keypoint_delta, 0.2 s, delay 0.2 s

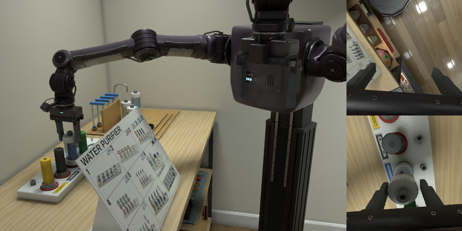R -388 446 1093, 0 100 0, -94 0 35, 60. L 193 185 670, 0 100 0, 68 0 -74, 110. Base. Camera 1363, -1 32 95, 100 2 0

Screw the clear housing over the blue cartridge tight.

R501500500494500569506500431 L500500500 B500500500
